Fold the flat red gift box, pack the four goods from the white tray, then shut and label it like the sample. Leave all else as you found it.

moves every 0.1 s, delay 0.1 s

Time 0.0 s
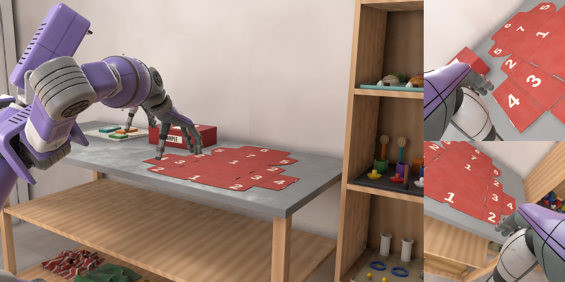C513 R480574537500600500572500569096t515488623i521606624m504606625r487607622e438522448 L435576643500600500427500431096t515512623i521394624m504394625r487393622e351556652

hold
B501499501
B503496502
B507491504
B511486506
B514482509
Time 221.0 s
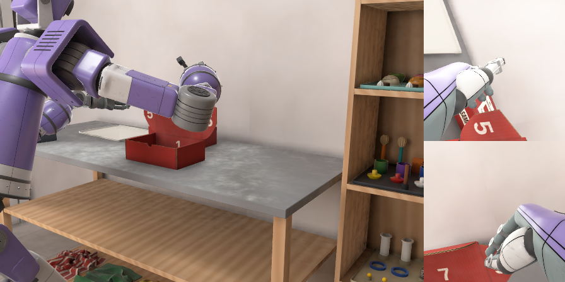C513 R491544632459557571576478561000t515539625i521552624m504550626r488550622e494540509 L415554689599492508505468405000t565404580i523420605m505416611r487422606e327584608

R514513498511510523500
R510512500511510523500
R508513502512510523500
R507512504512510523500
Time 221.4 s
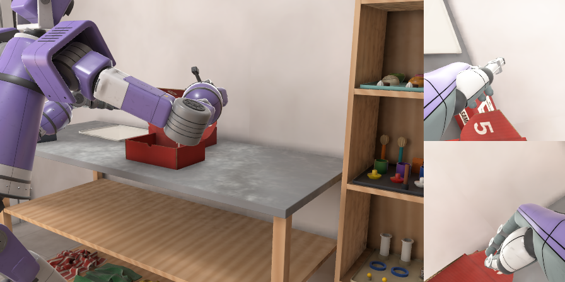C513 R497549631455528585588499547000t515539625i521552624m504550626r488550622e489549505 L415554689599492508505468405000t565404580i523420605m505416611r487422606e327584608

R507513504511510523500
R506514504511510523500
R505511503509509519500
R503505501505505510500
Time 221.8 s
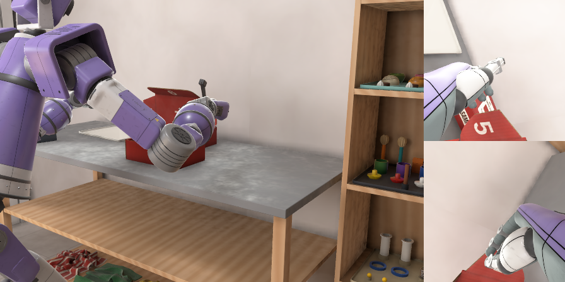C513 R500553633464498593590525535000t515539625i521552624m504550626r488550622e479566509 L415554689599492508505468405000t565404580i523420605m505416611r487422606e327584608

hold
L500500500
hold
hold
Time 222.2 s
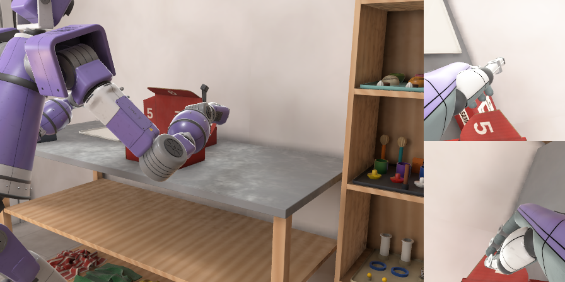C513 R501554633468491595589532533000t515539625i521552624m504550626r488550622e474571510 L415554689599492508505468405000t565404580i523420605m505416611r487422606e327584608

hold
R499499501
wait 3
Rt503501500i501504501m500501500
Rt524510496i502524504m499514505r499505502
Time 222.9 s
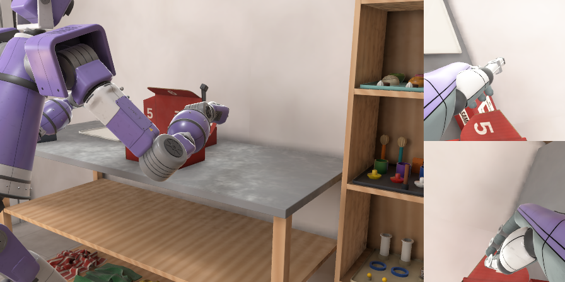C513 R501554633468491594589532533000t515539625i521552624m504550626r488550622e474571511 L415554689599492508505468405000t565404580i523420605m505416611r487422606e327584608

Rt543526485i504559496m498546507r497527506
Rt545541470i505576480m499583491r495561499
Rt525549459i503563473m501581478r496579481
Rt502542462i502535477m502558470r498563475
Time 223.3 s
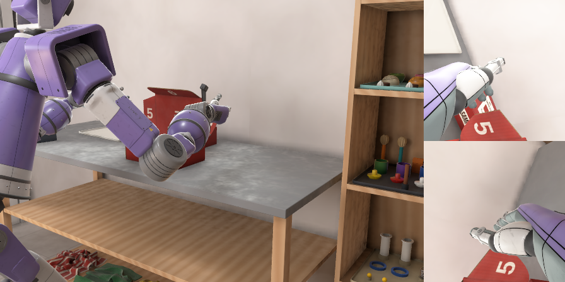C513 R501554633468491594589532533031t563569606i525618617m502612629r483592627e474571511 L415554689599492508505468405000t565404580i523420605m505416611r487422606e327584608

Rt494524477m501522483r500534478
Rt492510492i500504496m500509491r501509492
Rt497502499i499488508m500495504r501498501
Rt501498502i498463513m500472514r502481511
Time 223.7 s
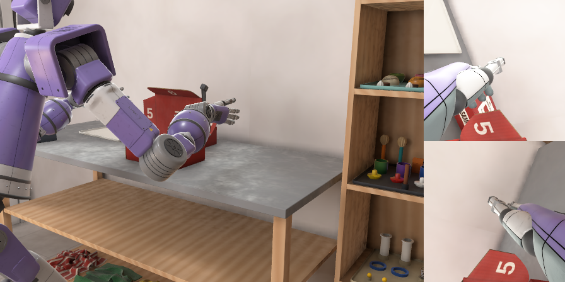C513 R501554633468491594589532533029t560601576i526640601m504650605r483639603e474571511 L415554689599492508505468405000t565404580i523420605m505416611r487422606e327584608

Rt501497503i497453507m501451511r503461510
Rt503497502i498459497m501444500r503451502
Rt504496501i499474492m501465494r502460493
Rm500484495r501479494
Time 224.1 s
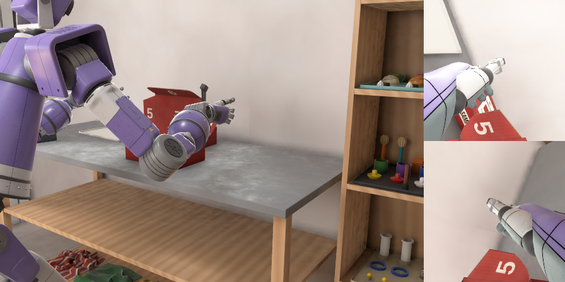C513 R501554633468491594589532533000t561599578i523589609m505595615r486593612e474571511 L415554689599492508505468405000t565404580i523420605m505416611r487422606e327584608

Rt503498501m500494497
Rt501499501r500497498
R504500507r500498498 L506500506
R512499523m500499500 L517499520
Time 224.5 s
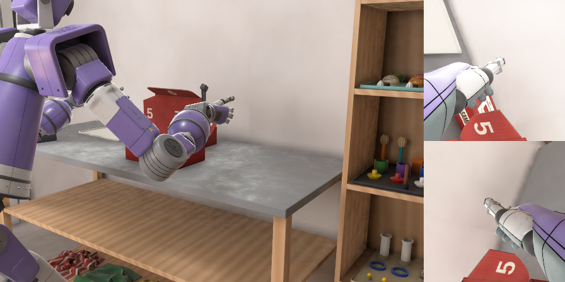C513 R501554633468491594589532533000t565596579i523580605m505585611r487579607e474571511 L415554690599492508505468405000t565404580i523420605m505416611r487422606e327584608

R519499535 L525499531
R522499539e514484537 L528499534500499500500
R517499539e510485538 L530499529
R507498538 L535498520
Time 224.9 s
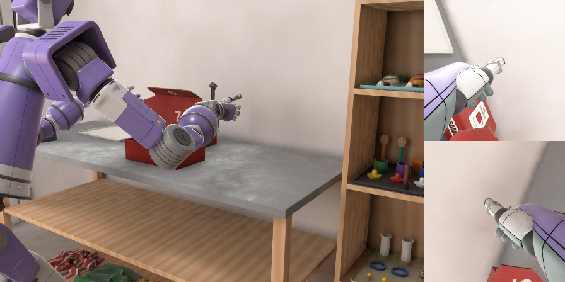C513 R508553649468491594589532533000t564596579i523580605m505584611r487579606e478567523 L426553703599491508505468405000t565404580i523420605m505416611r487422606e337579617

R494499538 L538499508
R483499537 L541499497
R481500528 L532500492e524497497
R489500513 L516499494e510498499
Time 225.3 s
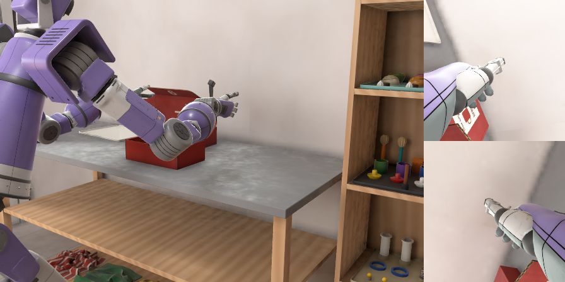C513 R504553665468491594589532533000t564596579i523580605m505584611r487579606e476566540 L443553705599491508505468405000t565404580i523420605m505416611r487422606e351574621

L503500498e502499500
R500500500
hold
hold
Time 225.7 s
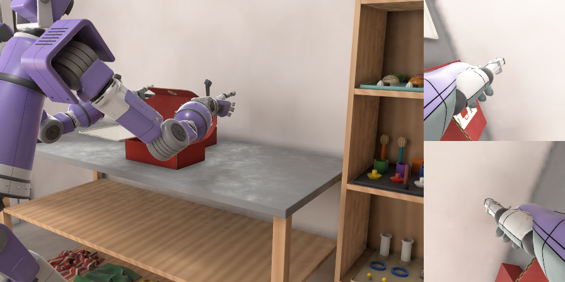C513 R503553666468491594589532533000t564596579i523580605m505584611r487579606e473567544 L445553704599492509506469405000t565404580i523420605m505416611r487422606e354574621

hold
hold
R500500499 L500499500
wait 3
R495500503 L504500497
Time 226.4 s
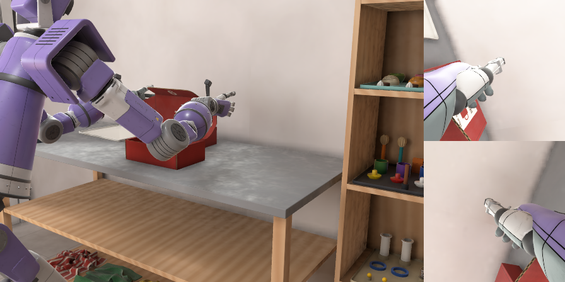C513 R503553666468491594589532533000t564596579i523580605m505584611r487579606e473567544 L445553704599492509506469405000t565404580i523420605m505416611r487422606e354574621

R490500506 L508500493e503501499
R489499503 L506499491e499502499
R490498498 L502497490e497503498
R488496494500500500500 L498496487
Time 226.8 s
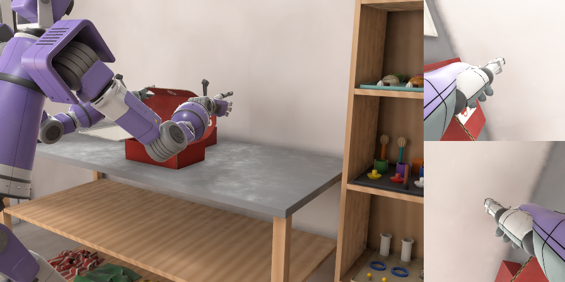C513 R500553667468492594589532533000t564596579i523580605m505584611r487579606e471568545 L446553702599492509506469405000t565404580i523420605m505416611r487422606e354574621

R487496492 L497496485
R485499491 L497498483
R484502492500501501500 L498502482498499500500e496509489
R483504494497501503500 L500504481496499501500e495507492
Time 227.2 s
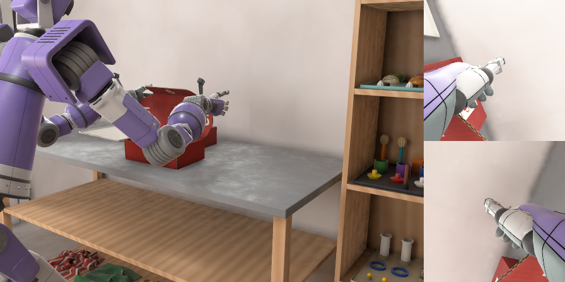C513 R496552663467493594589531533000t564596579i523580605m505584611r487579606e470571541 L444552697599492508505469405000t565404580i523420605m505416611r487422606e351577618

R483504496494501506500 L503503482493499503500e501505493
R482504500490501508500 L507504483489499507500e509502495
R481504504487501510500 L511504483486499509500e512496502
R482505510485501511500 L516504487485500510500e513488512
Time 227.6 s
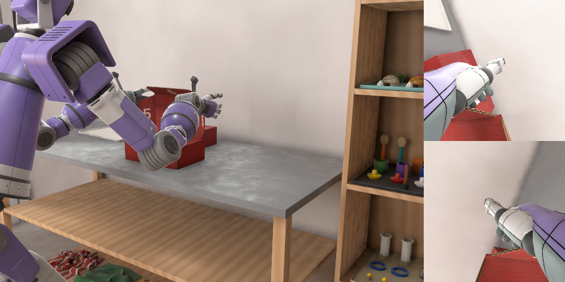C513 R489554661468500595587540530000t564596579i523580605m505584611r487579606e468574540 L445554690600499509508460409000t565404580i523420605m505416611r487422606e350579616

R486506515485500511500 L519505492485500511500e515482518
R489505517485500511500r500498500 L519506496484500511500e516478521
R493505514485500510500 L516505499485500510500r500502500e517479517
R496503509490500506500r500498500 L509503500491500507500e513486510
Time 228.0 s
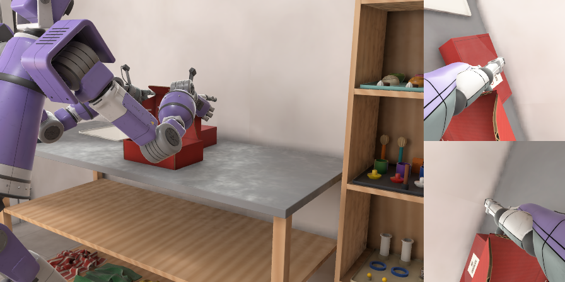C513 R483557665467515593579558519000t564596579i523580605m505584611r487580606e467569550 L452557686599515507515442420000t565404580i523420605m505416611r487420606e355572623

Le505495503
Lr499502500
Rr499499499 L501499499
hold
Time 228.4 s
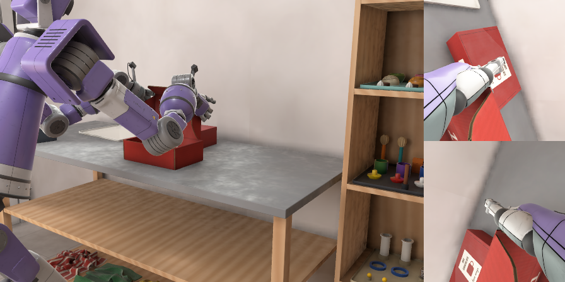C513 R482558667466522591576563513000t564596579i523580605m505584611r487578606e468566554 L454558686597522505518437425000t565404580i523420605m505416611r487422606e358568626

R498500501 L501500499499499500500
R494500503 L501500498
R490500503501500500500 L500500496501499499500
R490500499504500498500 L497500493504499497500
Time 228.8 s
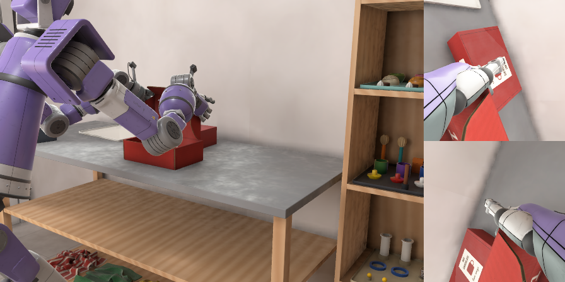C513 R481558668466522591577563514000t564596579i523580605m505584611r486578605e467566554 L454558686597522506519436425000t565404580i523420605m505416611r487422606e358568626

R491500493507500496500 L494500490507499494500r500500499
R489501488511501493500r500499501e494518477 L492501485511500492500
R487503485514501491500 L490502482514500490500
R486504483515500491500t500499501 L489504482514500489500
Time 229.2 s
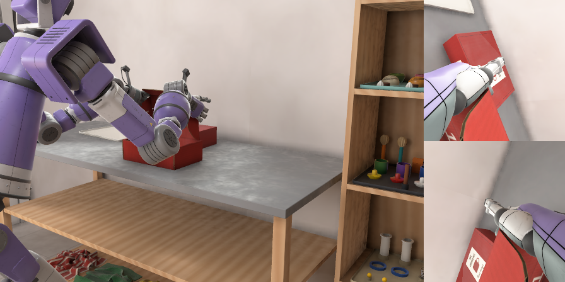C513 R477558664467513594582554521000t564596579i523580605m505584611r486579606e466571548 L451558681599513508514446417000t565404580i523420605m505416611r487422605e353574621

R486505483516500491500r500499500 L489505482515500488500t501501500
R486507484516500490500 L489507482515499488500t499500500r500501501
R486509485516500490500 L489508483515499489500t500501500
R487510485516500491500r500499500 L489509483515500489500t499500500
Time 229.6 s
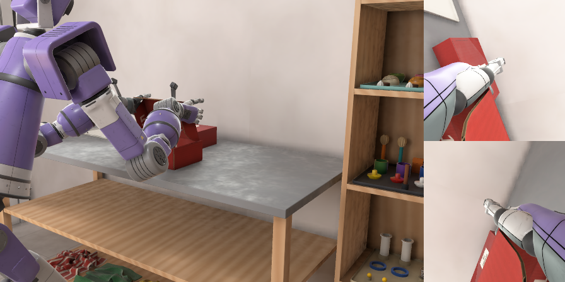C513 R472559656467496594588534532000t564595580i523580605m505584611r487578606e459581536 L446559673599495509507465407000t565404580i523420605m505416611r487422605e345584609

R488511486514500493500 L489510484513501490500
R492511487508498497500 L489510489506502494500e483506487
R496511487501496500500t500501500 L489510492500504498500e478499502
R498512488496494503500 L490511493496506502500
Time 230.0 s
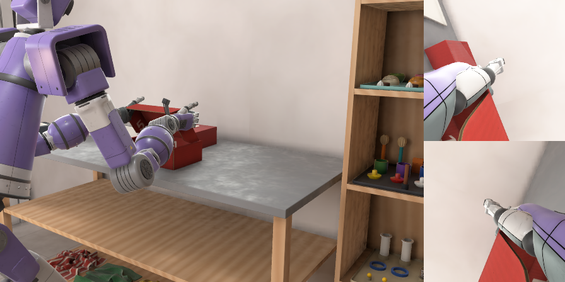C513 R469562650464485592590521539000t564595580i523580605m505584611r487578606e451587527 L441562668599485505502478402000t564405580i523420605m505416611r487422606e338588600

R498513489493492505500 L491512494493508505500
R498514490491491506500e537478482 L491513495492509507500r499499500
R499514491489492506500 L492514496491509508500
R499515493488493506500r499501500 L495514496490507508500
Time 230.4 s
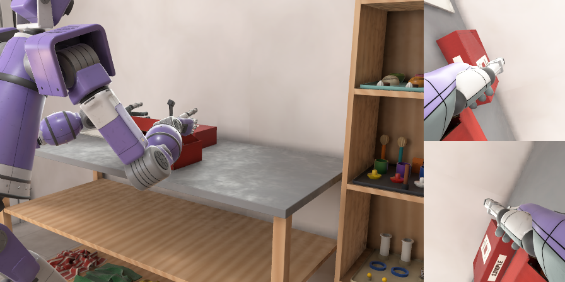C513 R467568645454492588583532546000t564596580i523580605m505584611r487577606e463580519 L437568664600492494492468406000t564405580i523420605m505416611r487423606e326583608

R499513496489495505500 L497512497492505508500
R500507498 L498507498496502505500r499499500
R500502499498500501500
Rr498501500
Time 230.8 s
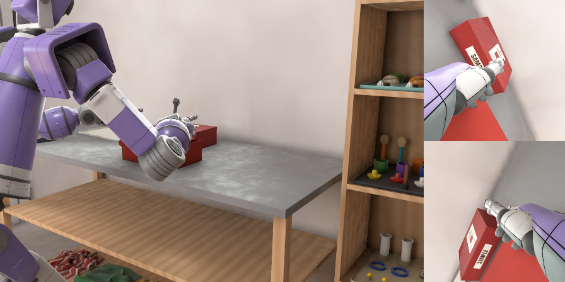C513 R467573644449501586578541546000t564596580i523580605m505584611r487578606e473573517 L436572663599500489490458410000t564405580i523420605m505416611r487421606e320578615

hold
R505495500499499501500 L497495505499500500500
R520478503498498501500r499501500 L487479519
R533468511497495499500 L479467528501501501500r501500500
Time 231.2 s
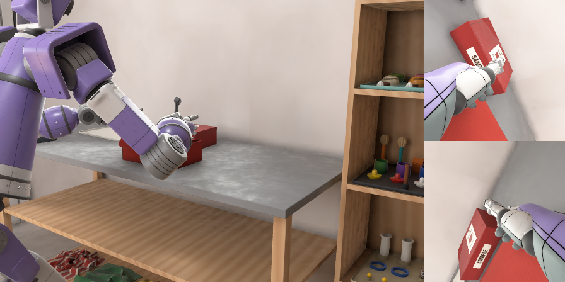C513 R468571644448501585577543547000t564596580i523580605m505584611r486578606e474572517 L435571665599500489490458410000t564405580i523420605m505416611r486421606e319577615

R532484525494491495500r501500500 L482469522503504506500e478460533
R528505534492488490500 L489477511505507510500
R523520536493488488500 L495483502507509514500
R516529535493490488500 L500488494508511517500
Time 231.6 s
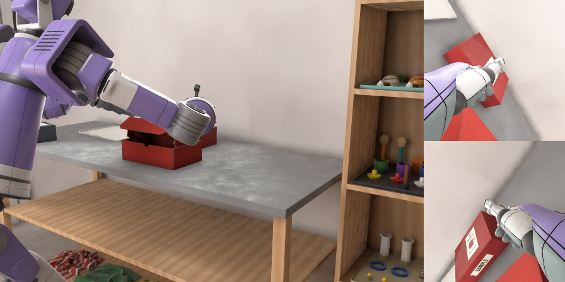C513 R481567655437514576574539554000t564596580i523580605m505584611r486579606e488552528 L428559672598511482488461409000t564405580i523420605m505416611r487421606e311562628

R504541528495493490500 L503490488510512518500
R492552517 L504490485510513519500
R489546508 L505489483511514521500
R495521503 L507489482511514521500
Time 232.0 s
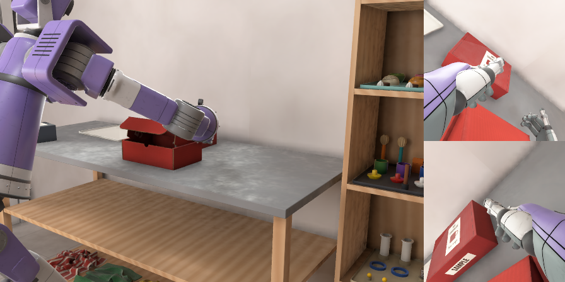C513 R481587665433525569573534559000t564596580i523580605m505584611r487579606e484552543 L429555667585542469481470407000t564405580i523420605m505416611r487421606e312549637

L508489481511514521500
L507490482510513521500
L508491483510513521500e531476514
R499500500 L510492483511514521500
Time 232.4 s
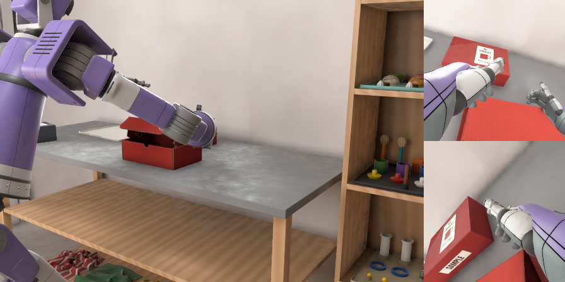C513 R480589665433525570574534558000t564596580i523580605m505584611r487579606e482555545 L431552658560571462470476408000t564405580i523420605m505416611r487421606e323541644

L514494482511514520500
L520496480510514520500
L528500479511514521500
L534505479511514521500
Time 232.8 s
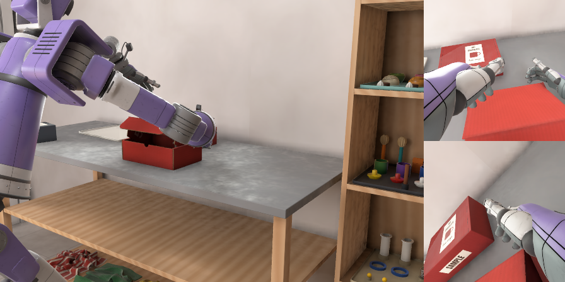C513 R480589665433525570574534558000t564596580i523580605m505584611r487579606e482555545 L437551650526590466458478412000t564405580i523420605m505416611r487421606e340531648

L538507480511513521500
L539508480511513520500
L529506485508510514500
L512502493504504506500
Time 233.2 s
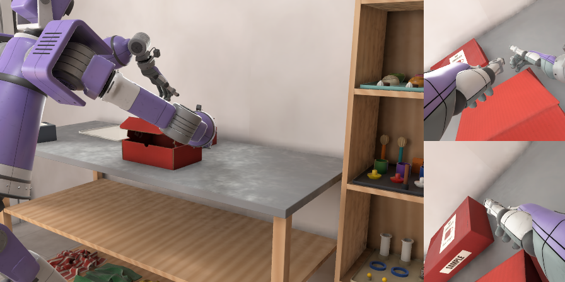C513 R480589665433525570574534558000t564596580i523580605m505584611r487579606e482555545 L452554642490597478448476418000t564405580i523420605m505416611r487421606e368522644

L501500499
hold
hold
hold
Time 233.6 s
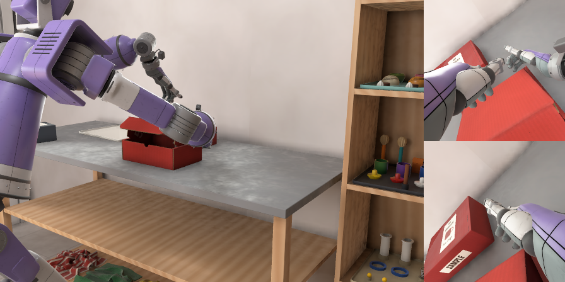C513 R480589665433525570574534558000t564596580i523580605m505584611r487579606e482555545 L453554642487597480447477418000t564405580i523420605m505416611r487421606e374520642

hold
L501500500
hold
hold
hold
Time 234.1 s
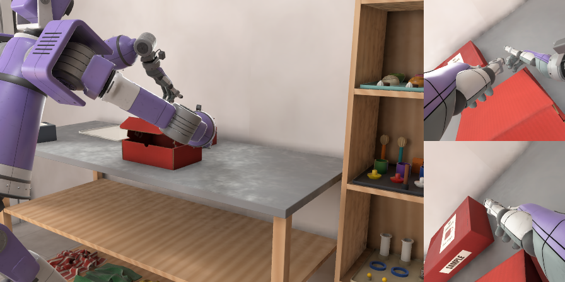C513 R480589665433525570574534558000t564596580i523580605m505584611r487579606e482555545 L454554642488597480447477418000t564405580i523420605m505416611r487421606e374520642

Li500500501
Lt509511507i500497508m500499502
Lt511539525i499488517m500496505r500496505
Lt494570541i498479518m500485512r500487512
Lt455589537i498482511m500484511r500478514
Lt446571522m499484508r501478510
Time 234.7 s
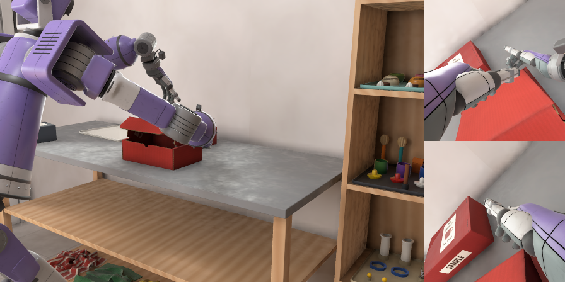C513 R480589665433525570574534558000t564596580i523580605m505584611r487579606e482555545 L454554642488597480447477418014t575437602i522407622m505410617r487416612e374520642

Lt454544505i500496500m499491503r501488504
Lt478520497i500497500r501496501
Lt490508497r500498500
Lt496503499
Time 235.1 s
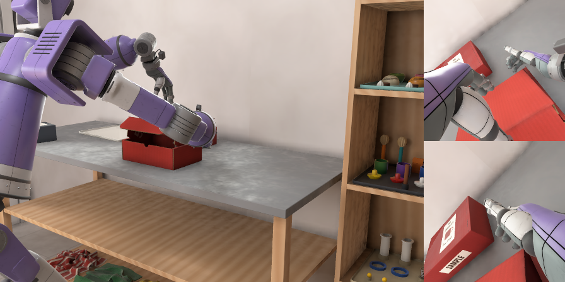C513 R480589665433525570574534558000t564596580i523580605m505584611r487579606e482555545 L454554642488597480447477418096t519509624i521395624m504394625r488395622e374520642

R498501500e502497500 L499508498502500499500t498497501i500503501m500505500r500505500e496502502
R494504498500499500500e501498499 L495529494506499496500t499492501i500505500r500505500e489514504
R491506496 L493542492508499495500t500492501i500504500m500505500r500505500
R491504494 L496536494505500496500m500505500r500505500
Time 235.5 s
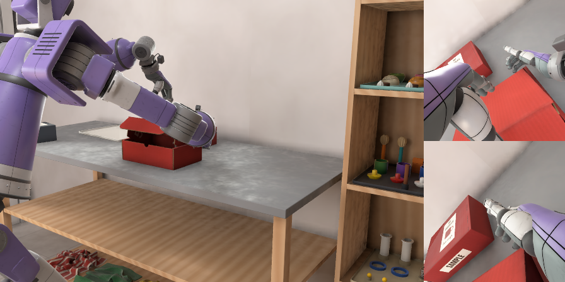C513 R479590665433525569573534559000t564596580i523580605m505584611r487579606e482554545 L453560641490598485447482417095t515509624i521399626m504397625r488398622e372523642

R494502494 L499524497503500498500m500505500r500504500
L498516497506500497500
R499500499 L497510496508500495500t500498500i500493498m500501500
L498505497506500495500t500492501i500496499m500502500
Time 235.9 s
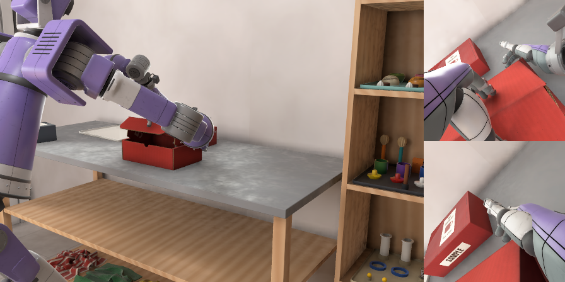C513 R476591663432525569573534559000t564596580i523580605m505584611r487579606e484554543 L452572639495600493447492416085t515504624i521405627m504403625r488403622e368530643

Lt500491501r500502500
L500501500501500500500t500492501i500499500r500503500
Lt500494501
Lt500495500i500501500m500502500
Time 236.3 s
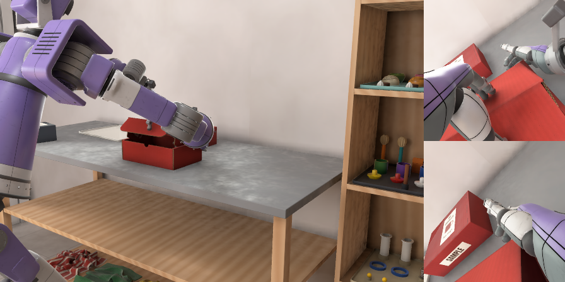C513 R476591663432525569573534559000t564596580i523580605m505584611r487579606e484554542 L452573638500600499446499416080t515498625i521402627m504404625r488404621e367532643

Li500501500
Lt500498500m500501500r500501500
L500500501500500499500t500497500i500501500m500502500r500502500
L501503501505500497500t500496500
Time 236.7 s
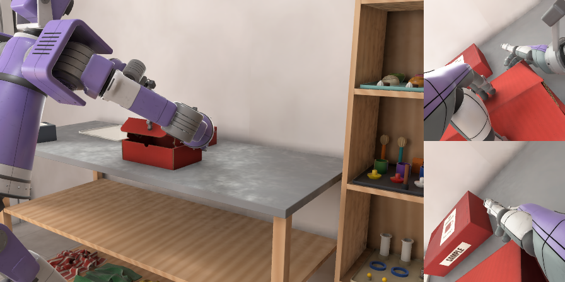C513 R476591663432525569573534559000t564596580i523580605m505584611r487579606e484554542 L452573638499600499446499416077t515496625i521402626m504405625r488406621e367532643

L501506501510500494500t500495500i500501500m500502500
L501506501512500492500t500495500i500502500m500502500r500502500e495504501
L501506502511500492500t500495500m500503500
L501506503511500492500i500502500r500503500
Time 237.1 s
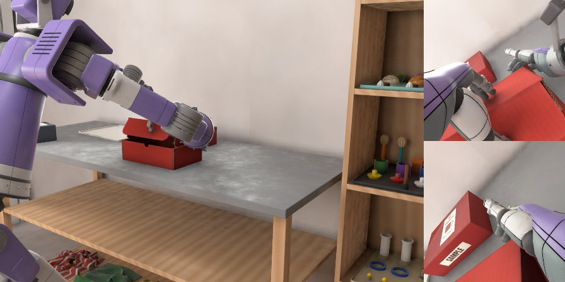C513 R476591663432525569573534559000t564596580i523580605m505584611r487579606e484554543 L452575639507599511447513416073t515494625i521404627m504407625r488407621e366533643

R500501500 L501506503512500492500t500495500m500502500
L502505503514500491500t500495500i500502499m500502500r500502500
L502506503514500490500t500495500m500502500r500502500
L501505502510500493500t500495500i500502500m500502500
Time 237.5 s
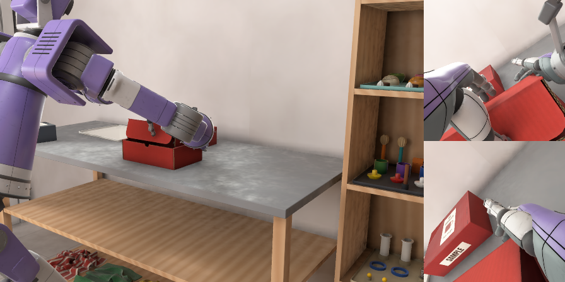C513 R476591663432525569573534559000t564596580i523580605m505584611r487579606e483554542 L453576641519594529450535421069t515492625i521407627m504410625r488410621e364536643

Li500501500r499502500e501501500
Rr500499500 L501502501m500501500
Lt500494500i500502500m500502500r500502500
hold
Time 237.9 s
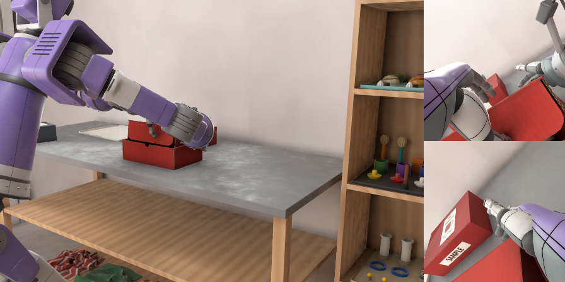C513 R476591663432525569573534559000t564596580i523580605m505584611r487579606e484554542 L454577641524590537452544424066t515491625i521409626m504412625r487412621e364538642

Rr500498499 L500500500
Lt501495500
Lt501494500i500502500m500502500r500502500
hold
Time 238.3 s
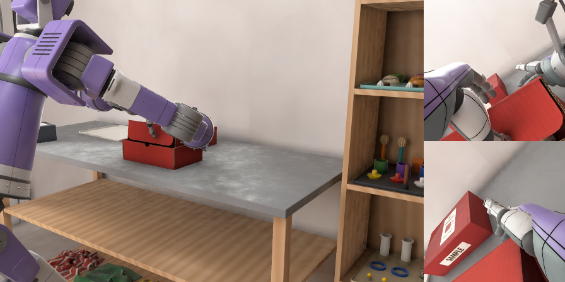C513 R476591663432525569573534559000t564596580i523580605m505584611r487579606e484554542 L453577641524590537452544424062t515489625i520411626m504414625r488414621e364538642

Rr500498500 Lm500502500r500502500
hold
hold
Rr500497499
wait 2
L500506501502500498500
L499512500503500498500
L498511499498500502500
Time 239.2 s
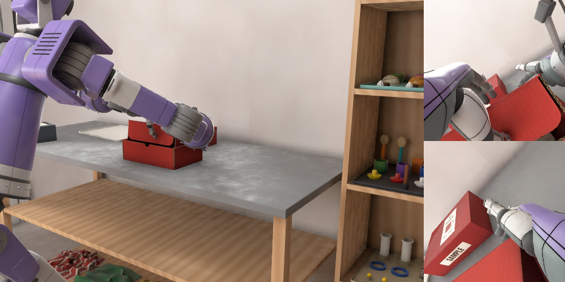C513 R476591663432525569573534559000t564596580i523580605m505584611r487579606e484554542 L453579641525589539452546425059t515487625i520412626m504415625r488416621e364539642

L498507498491500506500t500494500i500502500m500502500r500502500
L498504498490500507500
Rr500497499 L499504499491500506500m500504500
L499504499491500506500m500505500e501495501
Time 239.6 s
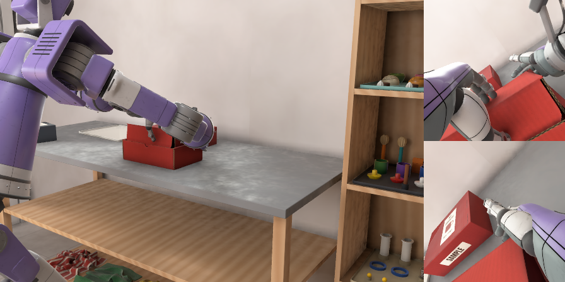C513 R476591663432525569573534559000t564596580i523580605m505584611r487579606e484554542 L452581640519594529449535421059t515487625i520412626m504414625r488417621e364540642

L499504499491500506500m500504500e502494501
Rr500497500 L499505499491500506500
L499505499491500506500
L500504500491500506500t500496499i500502499m500505500r500502500
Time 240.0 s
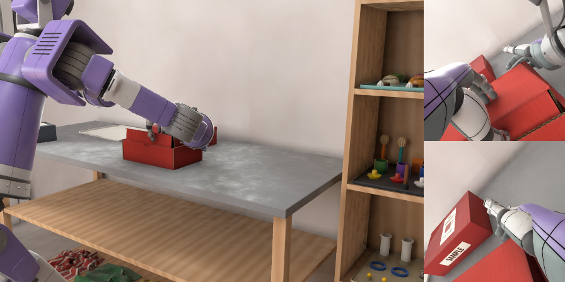C513 R476591663432525569573534559000t564596580i523580605m505584611r487578605e484554542 L452583639511598518447521418055t515484625i520413626m504414625r488417621e364538642

L500505500491500506500t501495499i500503499m500506500
L500505499490500506500t501493499i500504500m500507500r500503500
L500505499491500506500t501491499i500504500m500508500
Rr500499500 L500505500491500506500t500492499r500502500
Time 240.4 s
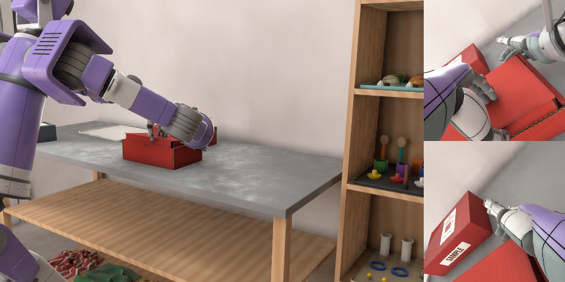C513 R476591663432525569573534559000t564596580i523580605m505584611r487577606e484554542 L451584638504600505446506416052t515483624i520417626m504414625r488420621e365537642

L500506500490500507500t500495499i500502500m500507500r500502500
L501506501488500508500m500505500r500503500
L501507502487500509500t500507501i501501500m500499500r500496500
L501504501491500506500t500512501i501500500m500496500
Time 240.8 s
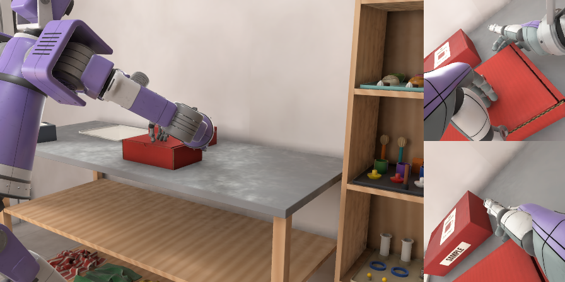C513 R476591663432525569573534559000t564596580i523580605m505584611r487577606e484554542 L451586638493599490446488416042t515477623i520418626m504422625r488422622e367537642

Rr500500499 L500502500
hold
L500502499499500501500
hold
